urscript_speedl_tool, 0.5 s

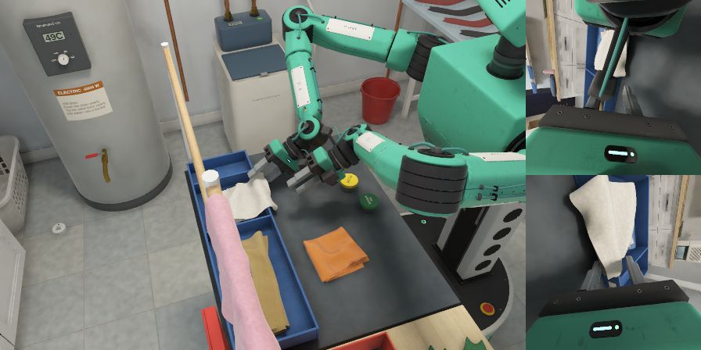R -55 879 848, -77 58 -26, -55 -82 -18, 47. L 52 827 762, -80 57 -16, 55 82 17, 37. Base. Camera 923, -3 71 70, 100 5 0

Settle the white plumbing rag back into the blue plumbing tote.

speedl(in_tool([0.001, 0.011, -0.015, 0.00, 0.00, 0.00]), a=5) # right
rq_move(212) # right
speedl(in_tool([0.000, 0.000, 0.000, 0.00, 0.00, 0.00]), a=5) # left
rq_move(170) # left
set_base([0.000, 0.000, 0.000])
